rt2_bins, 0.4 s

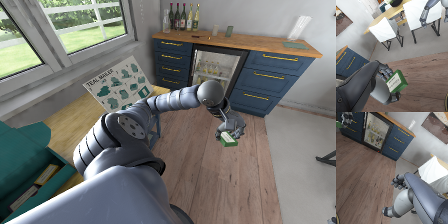R 440 -172 903, -3 14 -99, 92 40 3, 68, tips 15 5 124, 21 88 125, 4 89 125, -13 89 121, -27 90 109. L 425 170 942, -3 -6 -100, -89 45 0, 47, tips 15 -14 124, 21 -76 126, 4 -76 125, -12 -74 121, -27 -72 109. Base. Head 58 45. Camera 93 68 1340, 38 60 -71, 85 -53 0

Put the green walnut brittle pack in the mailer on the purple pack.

0 128 129 128 128 128 128 74 128 128 128 128 128 128 128 128 128 128 128 128 128 128 128 128 129 128 128 128 128 169 128 128 128 128 128 128 128 128 128 128 128 128 128 128 128 128 128 151 128 128
